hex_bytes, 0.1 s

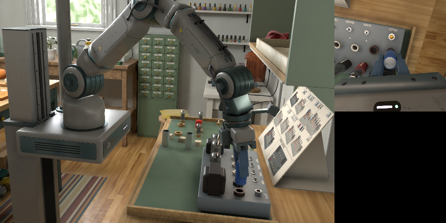R 201 373 800, 18 98 1, 11 -1 -99, 28. Base. Camera 496, 1 28 96, 100 -4 0

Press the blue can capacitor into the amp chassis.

7F6807815800800800FFF800800800
